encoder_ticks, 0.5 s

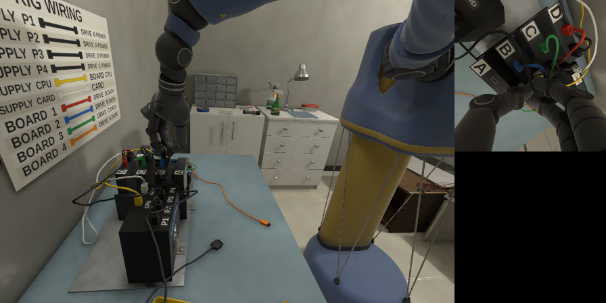R joints 113 34 95 93 55 21 -99, 243 -1020 986, -22 -14 -97, -55 -80 24, 0, tips 0 -7 176, 15 12 178, -15 3 176. Torso joints 684. Base. Camera 787 -902 1231, -91 9 -41, 7 100 7
3329,2433,3133,3106,2673,2291,926,0,0,-7,176,15,12,178,-15,3,176,684,0,0,2048

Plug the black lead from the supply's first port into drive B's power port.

3328,2435,3136,3104,2672,2290,927,0,0,7,168,15,-2,173,-15,-5,172,684,0,0,2048
